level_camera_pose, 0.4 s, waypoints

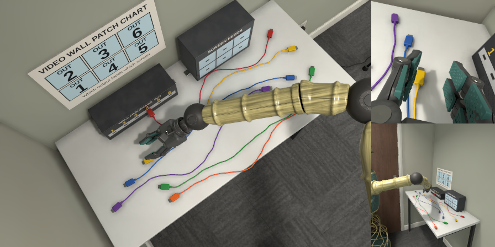R -214 1102 281, -76 58 -29, -37 -1 93, 46. Base. Camera 1185, -7 94 32, 100 8 0
R447776320424558471463499593046 B500500500

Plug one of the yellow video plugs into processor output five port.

R446778316428559463454500589046 B499500500
